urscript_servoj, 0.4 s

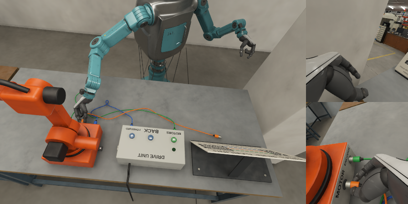R joints -20 56 37 81 30 -57 145, 352 -788 53, 78 -30 -54, -59 -64 -49, 2, tips 10 36 123, 16 61 125, 7 45 63. L joints 23 29 8 124 38 -75 68, 552 275 207, 45 -68 -58, -83 -56 0, 17, tips 15 -25 125, 16 -69 126, 6 -44 74. Torso joints 268. Base. Camera 913 -764 886, -45 37 -81, 57 82 6
servoj([-0.3433, 0.9855, 0.6411, 1.4111, 0.5193, -0.9907, 2.5280]) # right
rq_move(251) # right
set_thumb([0.010, 0.036, 0.123]) # right
set_index([0.016, 0.061, 0.125]) # right
set_middle([0.007, 0.045, 0.063]) # right
servoj([0.4068, 0.5038, 0.1418, 2.1656, 0.6677, -1.3024, 1.1823]) # left
rq_move(211) # left
set_thumb([0.015, -0.025, 0.125]) # left
set_index([0.016, -0.069, 0.126]) # left
set_middle([0.006, -0.044, 0.074]) # left
set_torso([0.268])
set_base([0.000, 0.000, 0.0000])

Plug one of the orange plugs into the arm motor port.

servoj([-0.3210, 1.0203, 0.6009, 1.3807, 0.5342, -0.9671, 2.5431]) # right
rq_move(255) # right
set_thumb([0.018, 0.060, 0.113]) # right
set_index([0.021, 0.033, 0.112]) # right
set_middle([0.007, 0.045, 0.062]) # right
servoj([0.4119, 0.5040, 0.1391, 2.1617, 0.6671, -1.3035, 1.1825]) # left
rq_move(212) # left
set_base([0.000, 0.000, 0.0003])
